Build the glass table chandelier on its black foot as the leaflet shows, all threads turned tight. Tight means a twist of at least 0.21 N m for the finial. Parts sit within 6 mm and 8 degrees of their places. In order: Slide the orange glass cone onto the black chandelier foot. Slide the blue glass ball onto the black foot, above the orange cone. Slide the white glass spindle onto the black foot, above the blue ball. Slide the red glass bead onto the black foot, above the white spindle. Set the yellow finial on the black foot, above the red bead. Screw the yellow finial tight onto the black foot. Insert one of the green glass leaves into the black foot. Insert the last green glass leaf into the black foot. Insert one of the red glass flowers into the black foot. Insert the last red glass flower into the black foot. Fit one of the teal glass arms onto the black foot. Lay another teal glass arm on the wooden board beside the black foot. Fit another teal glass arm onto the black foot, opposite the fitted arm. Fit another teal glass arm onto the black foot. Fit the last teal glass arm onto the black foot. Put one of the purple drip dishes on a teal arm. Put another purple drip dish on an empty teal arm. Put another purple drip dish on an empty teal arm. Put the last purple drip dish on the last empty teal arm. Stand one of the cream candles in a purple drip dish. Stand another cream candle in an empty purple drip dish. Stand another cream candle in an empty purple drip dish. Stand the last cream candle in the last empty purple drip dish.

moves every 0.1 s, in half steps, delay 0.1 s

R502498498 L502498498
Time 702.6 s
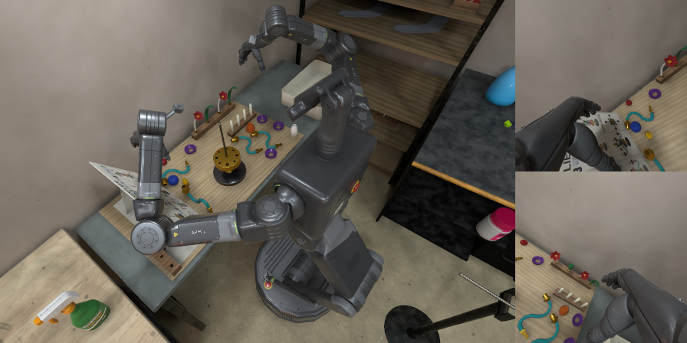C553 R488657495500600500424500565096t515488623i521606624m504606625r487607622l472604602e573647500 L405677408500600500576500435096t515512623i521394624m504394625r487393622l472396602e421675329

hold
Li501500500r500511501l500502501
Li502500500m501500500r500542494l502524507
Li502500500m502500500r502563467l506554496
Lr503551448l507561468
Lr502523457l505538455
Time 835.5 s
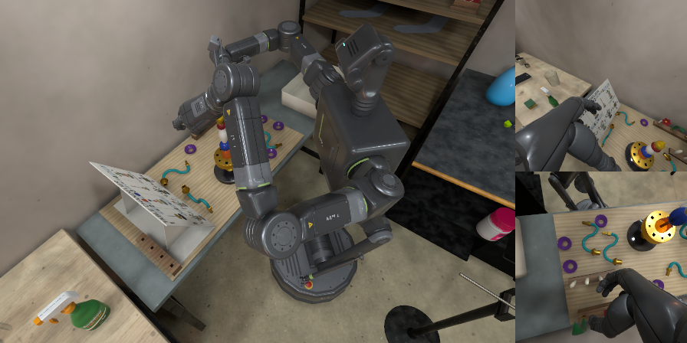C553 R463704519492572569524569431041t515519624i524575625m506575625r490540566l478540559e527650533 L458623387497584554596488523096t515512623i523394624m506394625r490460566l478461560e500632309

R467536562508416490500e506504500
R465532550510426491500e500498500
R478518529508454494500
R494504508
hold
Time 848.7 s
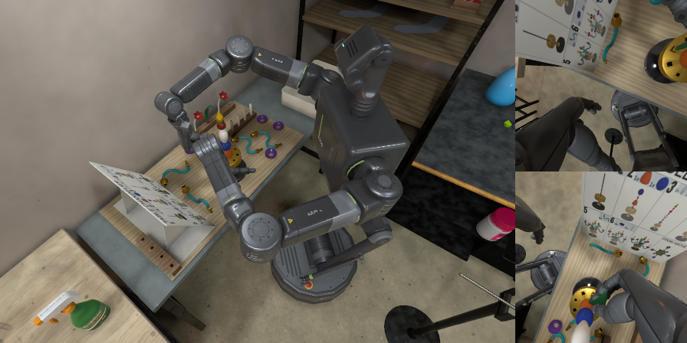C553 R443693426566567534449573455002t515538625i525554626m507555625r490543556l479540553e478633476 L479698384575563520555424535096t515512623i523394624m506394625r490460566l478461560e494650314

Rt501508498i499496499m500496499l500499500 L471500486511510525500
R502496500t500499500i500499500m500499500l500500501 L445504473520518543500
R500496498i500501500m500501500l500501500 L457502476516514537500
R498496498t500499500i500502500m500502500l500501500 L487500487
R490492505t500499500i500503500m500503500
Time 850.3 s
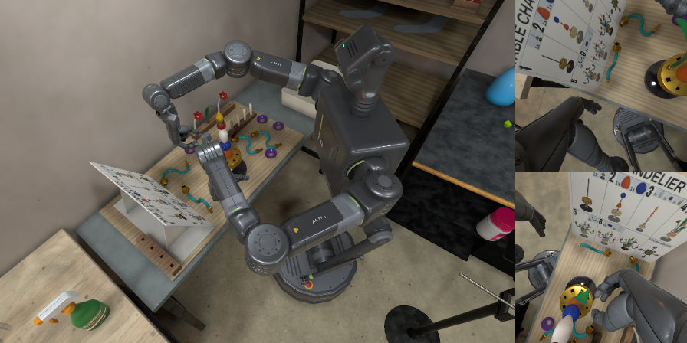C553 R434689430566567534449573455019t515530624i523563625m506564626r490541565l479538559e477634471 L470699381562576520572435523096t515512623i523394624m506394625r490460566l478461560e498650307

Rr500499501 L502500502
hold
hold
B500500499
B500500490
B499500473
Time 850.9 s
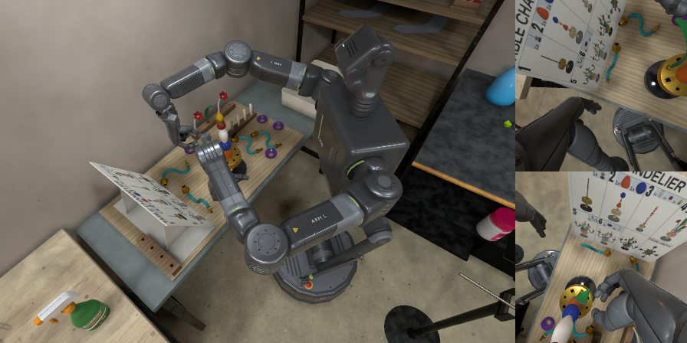C553 R434689431566567534448573455018t515531624i523563625m506564626r490540566l479539560e477634471 L470700382562576520573435522096t515512623i523394624m506394625r490460566l478461560e497650308

B499501455
B499502443
B499502437
B499501439
B499501448
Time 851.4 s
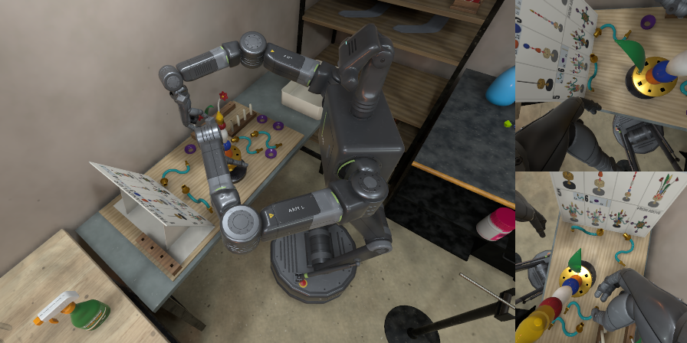C553 R445689459572567518440573468018t515531624i523563625m506564626r490540566l479539560e494634487 L469700403565576506576435506096t515512623i523394624m506394625r490460566l478461560e480650323

B499501462
B499500481
hold
hold
hold
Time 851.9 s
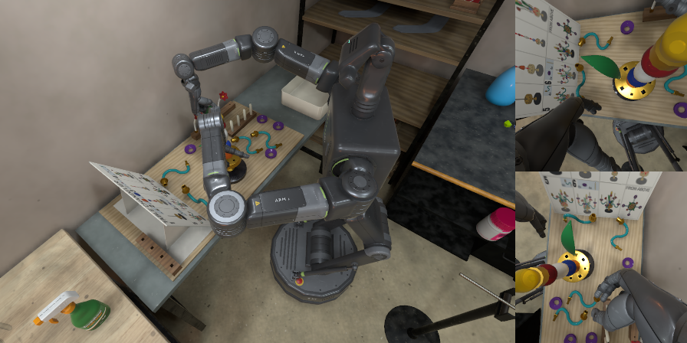C553 R448689465572567514438573471018t515531624i523563625m506564626r490540566l479539560e501634492 L469700408565576502576435502096t515512623i523394624m506394625r490460566l478461560e475650329

hold
hold
R497508516500468500500t500499500i500501500m500501500
R490518534498436500500t500496500i500503500m500503500
R488526541498422500500
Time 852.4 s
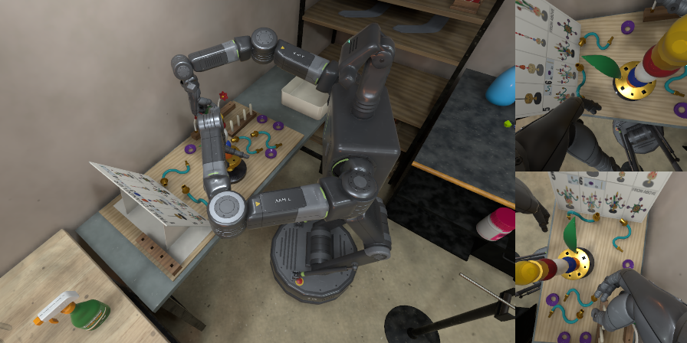C553 R447691468568567529446573458020t515529624i523565625m506565626r490540566l479539560e499636490 L470700408565576502576435502096t515512623i523394624m506394625r490460566l478461560e475650329

R488528541498420500500e489518487
R490530540498420498500e494516492
R490532540498422498500e498514498
R490534540498422500500e500514508
R490534538498420500500e503510514
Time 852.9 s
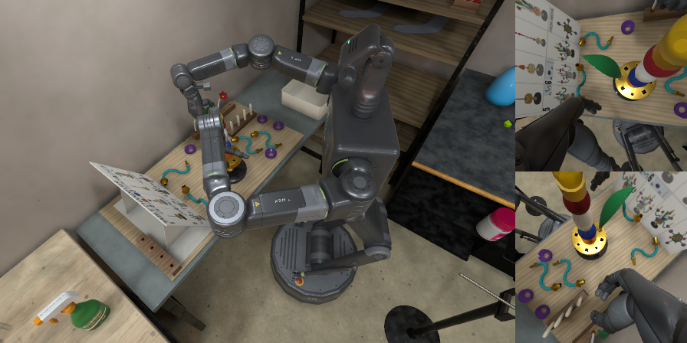C553 R441700482529568567492572431025t515527624i523566625m506567626r490540566l479539560e498640490 L469700407565576502576435502096t515512623i523394624m506394625r490460566l478461560e475650329

R488536537498420498500
R486536539500420498500
R482530541500420498500
R478526541500420498500
R474520541500422498500e509508520
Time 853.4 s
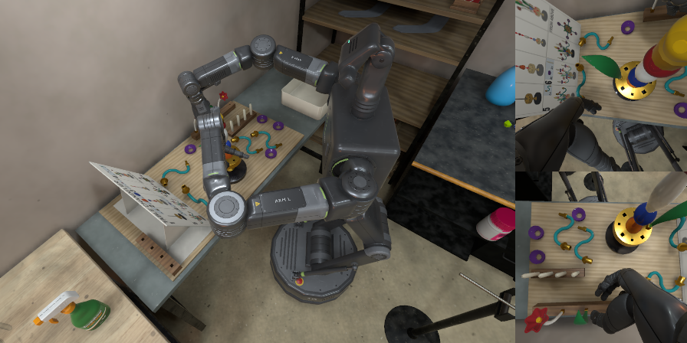C553 R435708491484568572536571440025t515527624i523566625m506567626r490540566l479539560e501644496 L469700408565576502576435502096t515512623i523394624m506394625r490460566l478461560e475650329

R472516539500426498500e511502519
R483506523500454498500
R496500508500482498500
hold
R502498498500500500500
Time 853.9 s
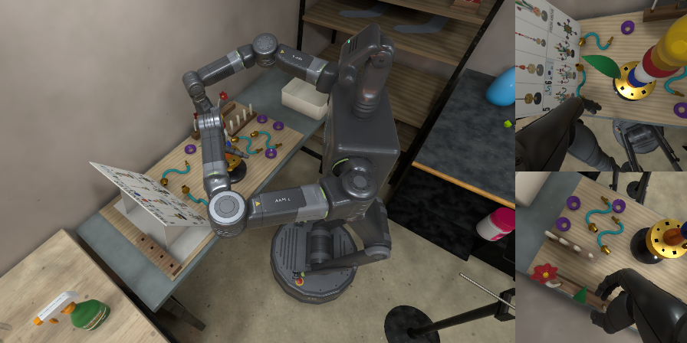C553 R430711497462568562556571457025t515527624i523566625m506567626r490540566l479539560e502644499 L469700408565576502576435502096t515512623i523394624m506394625r490460566l478461560e475650329

hold
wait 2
R511508527498502500500
R517518551496502500500
R517520553
R512512535
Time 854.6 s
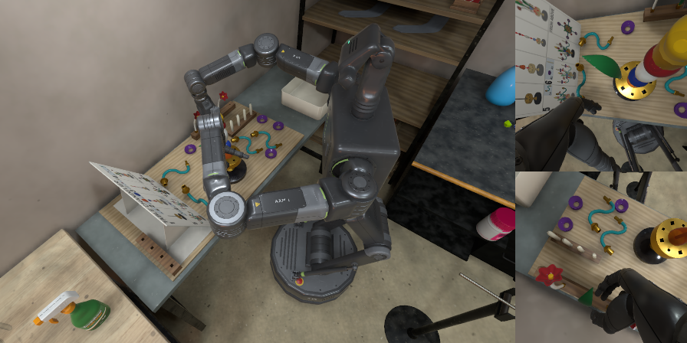C553 R432714504462570561555570455025t515527624i523566625m506567626r490540566l479539560e505646503 L469700408565576502576435502096t515512623i523394624m506394625r490460566l478461560e475650329

R507504516
hold
hold
hold
R502498498500502500500
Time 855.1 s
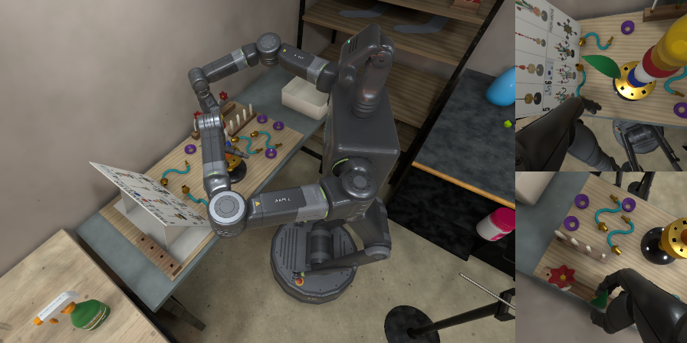C553 R433715507462570561556570455025t515527624i523566625m506567626r490540566l479539560e506646505 L469700408565576502576435502096t515512623i523394624m506394625r490460566l478461560e475650329

R502498498
hold
Rt500506500i500496500m500494500
hold
Rt500506500i500496500m500494500
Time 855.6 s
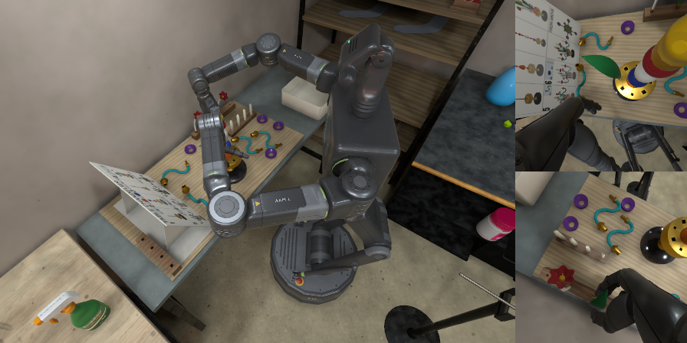C553 R433715507463570561555570454016t515532625i523563625m506561626r490540566l479539560e506647504 L469700408565576502576435502096t515512623i523394624m506394625r490460566l478461560e475650329

Rt500505500i500496500m500494500
Rt500505500i500496500m500494500
Rt500505500i500495500m500494500
Rt500505500i500495500m500494499
Rt500500499i500495500m500499499
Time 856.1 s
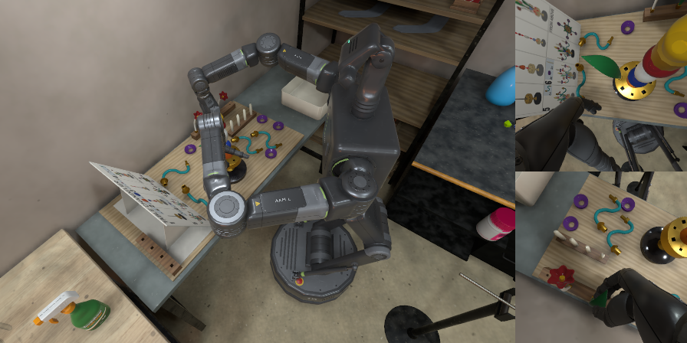C553 R433715507463570561555570454005t515536625i524557625m506555626r490540566l479539560e506646504 L469700408565576502576435502096t515512623i523394624m506394625r490460566l478461560e475650329

Rt500500499i500495500
Ri500495500
Rt500507498i500499499m500496498
Rt501515496i499497498m499493498r500500498l500500498
Rt502521493i498495497m499491496r500500497
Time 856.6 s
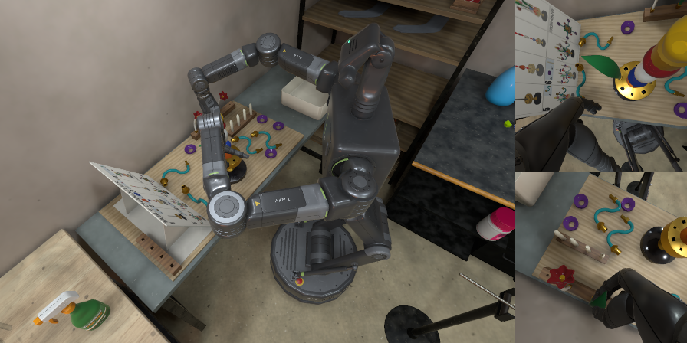C553 R433715507463570561555570454003t515537624i524554625m506554625r490540565l479539559e506647504 L469700408565576502576435502096t515512623i523394624m506394625r490460566l478461560e475650329

Ri498493497r500500497l501500497
Rt502517494r500500497
Rm500491495r500500497l501501497
Rr500500497
Rr500500497l500500498
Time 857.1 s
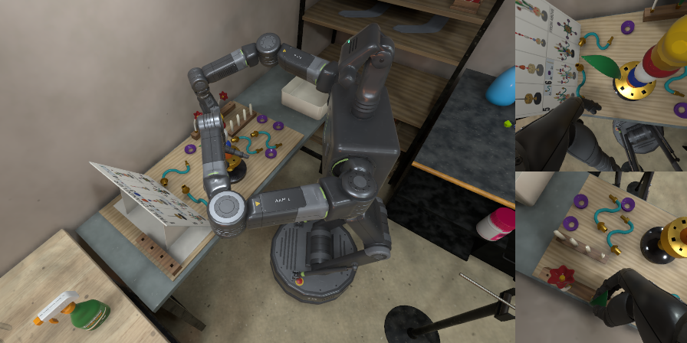C553 R433715507463570561555570454002t515537624i523554625m507554625r490540561l479540555e506647504 L469700408565576502576435502096t515512623i523394624m506394625r490460566l478461560e475650329

Rr500501497l500500498
R502492498 L508496498504500502500
R502474498m498491496r500501498l500501498 L544482504519496513500
R504452496 L584468510537492524500
R513442487 L598462509543490526500
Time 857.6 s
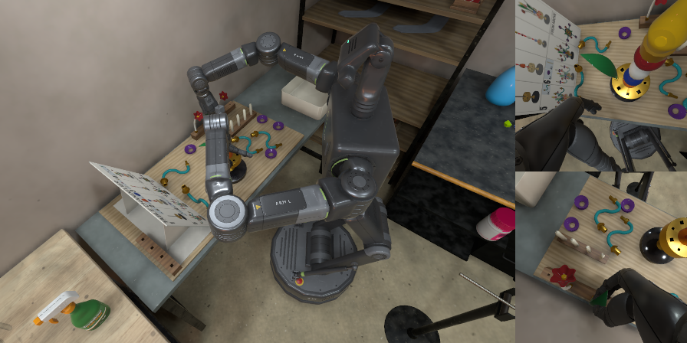C553 R433711507463570561555569454002t515538624i523554625m506554625r491541557l479541552e507645505 L477697410558580514581442496096t515512623i523394624m506394625r490460566l478461560e477650322

R523440475500496500500r499501499l500501499e514462507 L588466508539492522500
R538450456500476500500 L552480505523496513500
R551456441500454500500 L520492501508498504500
R560462429500438500500
R564462425500432500500
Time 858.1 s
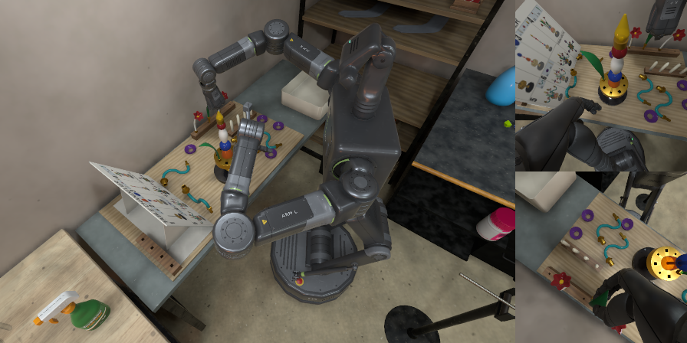C553 R444698492444570545567570476002t515538624i523554625m506554625r490542556l478542551e515635512 L488693412548582531587453490096t515512623i523394624m506394625r490460566l478461560e479650316

R566462421500430498500e541474528
R566460419500430498500e535474520
R564460417500430498500e529478516
R562462417498430498500e525484513
R560462419498430498500e521486511
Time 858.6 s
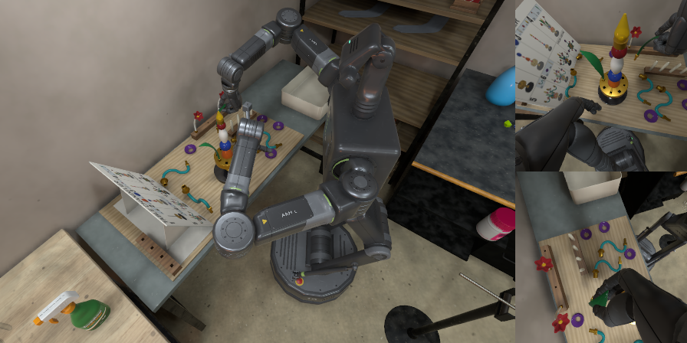C553 R458689472429570508570569515002t515538624i523554625m506554625r490542556l478542551e524630518 L488692411548582531587452490096t515512623i523394624m506394625r490460566l478461560e479650316

R560464421500430498500e518486507
R556466427500436498500e512486503
R547470434500444500500e506488498
R532490454500462500500e500496498
R517512477500482500500e496506500
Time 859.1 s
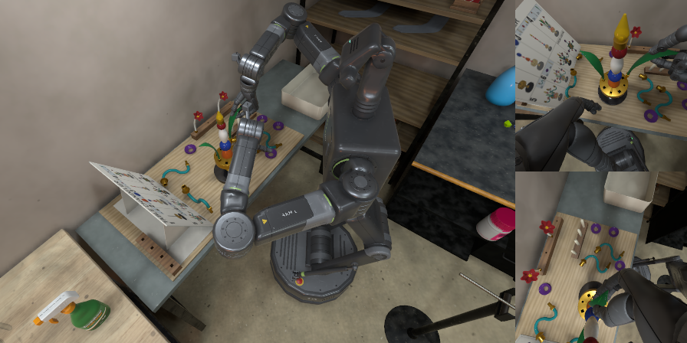C553 R471682454435571472554569549002t515538624i523554625m506554625r490542556l478542551e527627518 L488693411548582531587452490096t515512623i523394624m506394625r490460566l478461560e479650316

R507514490498494498500e496506500
hold
R502498500500500500500
R502498500
Rm500490495r500501499
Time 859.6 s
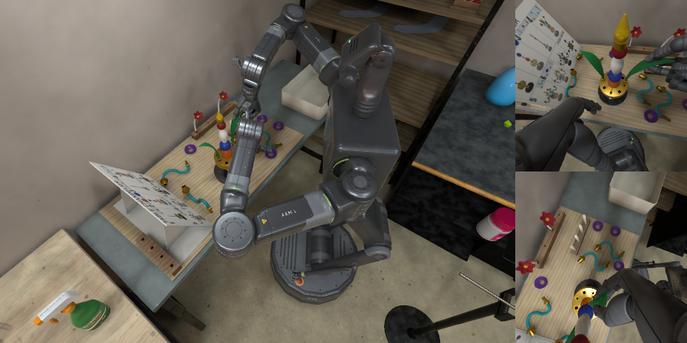C553 R472684453436571470553569550002t515538624i523554625m506554625r490542556l478542551e526627518 L488693412548582531587452490096t515512623i523394624m506394625r490460566l478461560e479650316

hold
hold
hold
R500498498
hold
R502498498
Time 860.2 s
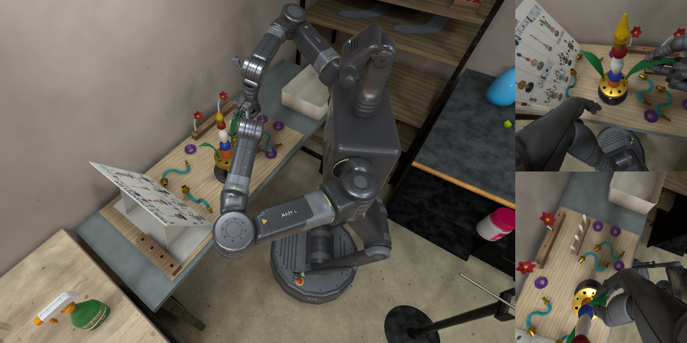C553 R471684453436571470553569550002t515538624i523554625m508554625r490543556l478542551e526627518 L488693412548582531587452490096t515512623i523394624m506394625r490460566l478461560e479650316

hold
hold
Rm498492496l501499501
hold
hold
Rt501516494l501499501
hold
Rl501499501
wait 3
R502504500506492498500
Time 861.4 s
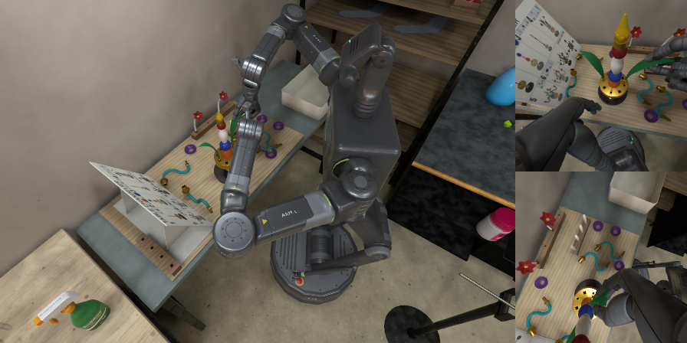C553 R471684453436571470553569550002t515538624i523554625m506554625r490543556l479540552e526627518 L488693412548582531587452490096t515512623i523394624m506394625r490460566l478461560e479650316

R504508500512488497500
R504506498510490499500
hold
hold
hold
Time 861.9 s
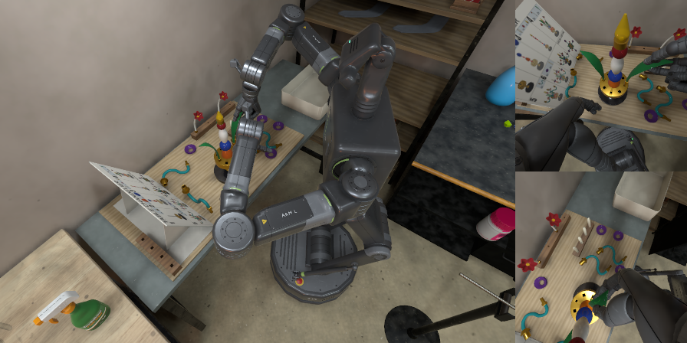C553 R472686453439573470550565557002t515538624i523554625m506554625r490543556l479540552e525627517 L488693412548582531587452490096t515512623i523394624m506394625r490460566l478461560e479650316

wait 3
R500500498
R500502498
R502502500
R502502500
R502502498
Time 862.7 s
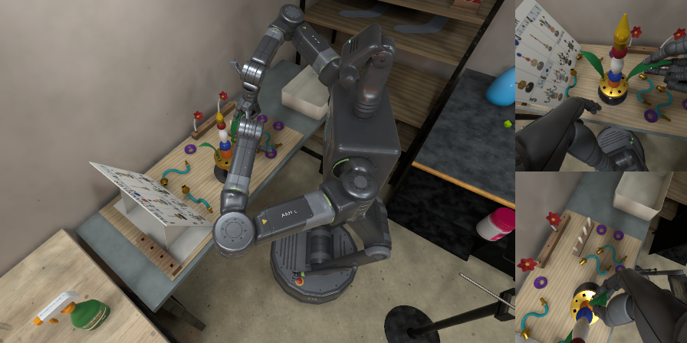C553 R471687453439573470550565557002t515538624i523554625m506554625r490543556l479540552e524628517 L488693412548582531587452490096t515512623i523394624m506394625r490460566l478461560e479650316

R502502498
R502504498
R502506498
R504506498
R504506500
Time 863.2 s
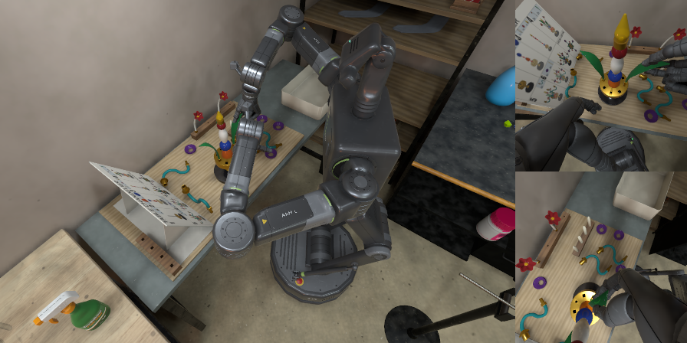C553 R471689453439573470550565557002t515538624i523554625m506554625r490543556l479540552e524628517 L488693412548582531587452490096t515512623i523394624m506394625r490460566l478461560e479650316

R504508500
R502508498
R502504498
hold
hold
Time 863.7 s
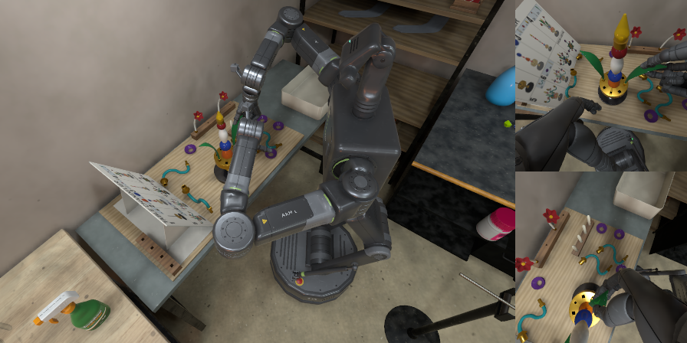C553 R471691453439573470550565557002t515538624i523554625m506554625r490543556l479540552e524629517 L488693412548582531587452490096t515512623i523394624m506394625r490460566l478461560e479650316

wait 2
R502504498
R502512498
R502514498
R502512500
hold
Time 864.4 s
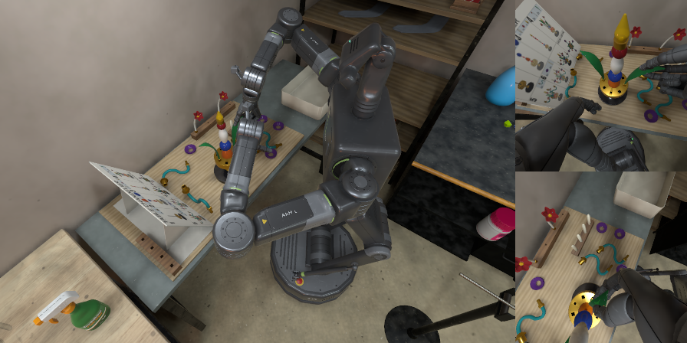C553 R471693453439573470550565557002t515538624i523554625m506554625r490543556l479540552e523631517 L488693412548582531587452490096t515512623i523394624m506394625r490460566l478461560e479650316

hold
hold
hold
hold
R502498498t501508497i499496498m500496498l500499501 L472500499509480482500
R504498496t499500500i500499500m500499500l500500501 L442500499518462465500
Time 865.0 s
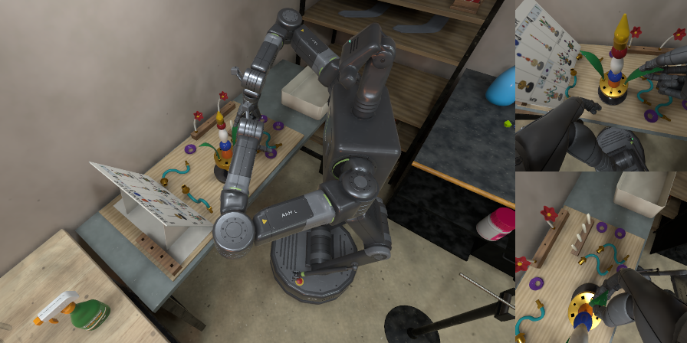C553 R471694453439573470550565557002t515537624i523555625m507554625r490543556l479539553e523631517 L485693412552577538584446496096t515512623i523394624m506394625r490460566l478461560e479651315

R504496496t500499500i500501500m500501500l500501500 L426502496524452457500
R506494494t500499500i500502500m500502500l500501500 L430502494526452459500
R520490493t500499500i500503500m500502500 L436502495528454463500e520536463
R535484488t500498500i500503500m500503500 L446500497528460469500e518530471
R541476486t500492500i500508500m500509500r500498504l501499502 L466498498519474481500e511516483
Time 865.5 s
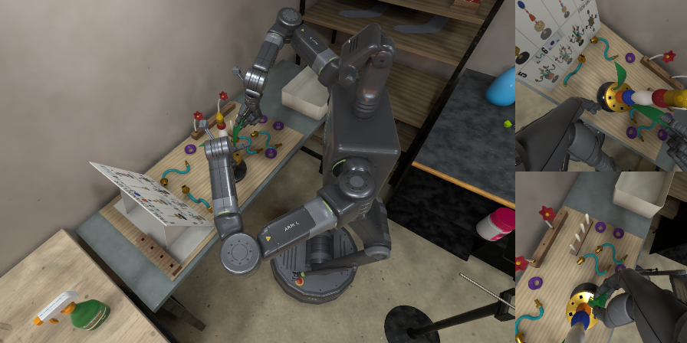C553 R476692451439573470550565557009t515534625i524559625m507558626r490543556l478540553e524629517 L468692413551546573560421508096t515512623i523394624m506394625r490460566l478461560e484661306

R537468488500502500500t500491500i500510500m500511500r500499504l501498503 Le504508492
R520446497498510506500r500498507l501498503e518470499
R500430508495520516500l500500502e526466503
R487418515492538532500r500500504l501500502 L502500500
R479414521486554543500r500500502
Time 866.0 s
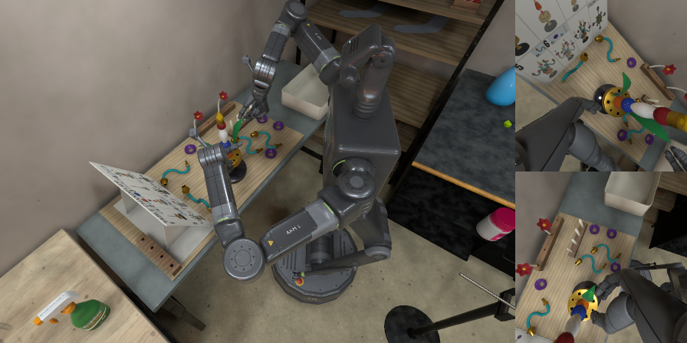C553 R477677452427565478550572547027t515526625i524568625m507568626r490541563l479538557e529623518 L467692413550544575559420508096t515512623i523394624m506394625r490460566l478461560e484662305

R466424530479562549500r500500502l501500502
R456442540476562547500
R445468549474562547500r500500502
R437490555470560547500l500501501e505520512
R435510557466560546500e499528512
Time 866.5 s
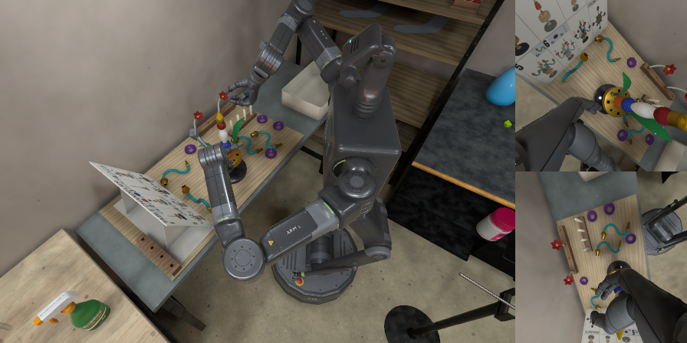C553 R464664464405528516529596505027t515526625i524568625m507568626r490541566l479538559e533623520 L467692413550544575559420508096t515512623i523394624m506394625r490460566l478461560e484662305

R435522557464560546500
R439528553464558546500
R437532551462556546500
R437536551460556546500
R437538551460556546500
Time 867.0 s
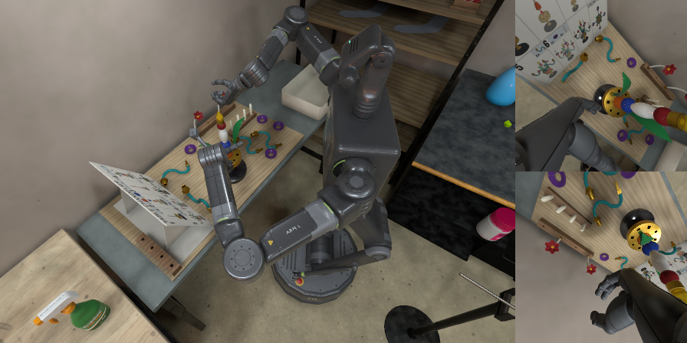C553 R446671482422503563476591466027t515526625i524568625m507568626r490541566l479539559e528633522 L467692413550544575559420508096t515512623i523394624m506394625r490460566l478461560e484662305

R439538551460556546500
R437538551459554548500
R435538553459554548500
R437540555461554548500e459548476
R439542555463552550500e459548472
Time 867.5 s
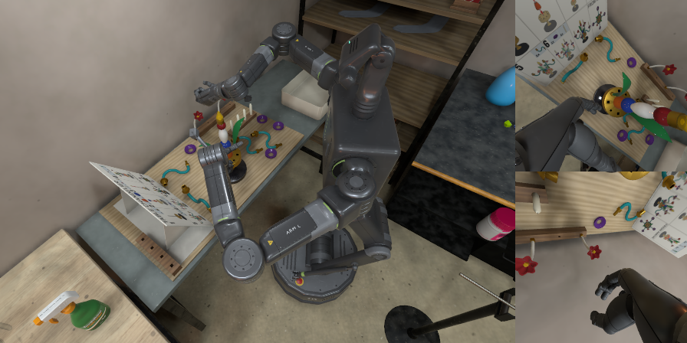C553 R432680496456505590430560462027t515526625i524568625m507568626r490541566l479539559e518646518 L467692413550544575559420508096t515512623i523394624m506394625r490460566l478461560e484662305

R443548557465552554500e461552470 Le500504500
R455558562467552554500
R469562562471554557500
R493572560475552557500
R517580553479552559500
